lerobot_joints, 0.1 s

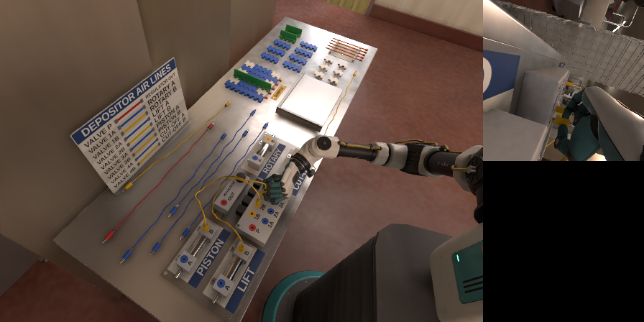R joints -9 43 107 107 -50 -143, 441 -239 911, 86 30 -41, -30 95 6, 1, tips 17 35 105, 19 57 108, 6 44 64, -10 42 57, -22 42 52. Torso joints 411. Base. Camera 442 213 1688, 10 -58 -81, -96 -26 7
{"j1.pos": -9.1, "j2.pos": 43.2, "j3.pos": 107.0, "j4.pos": 107.4, "j5.pos": -49.7, "j6.pos": -142.8, "grip.pos": 1, "thumb_x.pos": 17.5, "thumb_y.pos": 34.8, "thumb_z.pos": 105.4, "index_x.pos": 19.0, "index_y.pos": 57.4, "index_z.pos": 107.7, "middle_x.pos": 6.3, "middle_y.pos": 44.4, "middle_z.pos": 64.2, "ring_x.pos": -10.0, "ring_y.pos": 42.3, "ring_z.pos": 56.9, "little_x.pos": -22.1, "little_y.pos": 41.6, "little_z.pos": 51.9, "t1.pos": 411.3, "forward.pos": 0.0, "left.pos": 0.0, "turn_left.pos": 0.0}

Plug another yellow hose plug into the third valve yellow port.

{"j1.pos": -7.8, "j2.pos": 41.9, "j3.pos": 103.6, "j4.pos": 109.4, "j5.pos": -51.7, "j6.pos": -144.6, "grip.pos": 0, "thumb_x.pos": 21.5, "thumb_y.pos": 55.9, "thumb_z.pos": 92.4, "index_x.pos": 23.0, "index_y.pos": 37.0, "index_z.pos": 93.7, "middle_x.pos": 6.2, "middle_y.pos": 44.9, "middle_z.pos": 63.9, "ring_x.pos": -10.0, "ring_y.pos": 43.4, "ring_z.pos": 55.9, "little_x.pos": -21.1, "little_y.pos": 41.6, "little_z.pos": 50.9, "t1.pos": 411.1, "forward.pos": 0.1, "left.pos": 0.0, "turn_left.pos": 0.0}
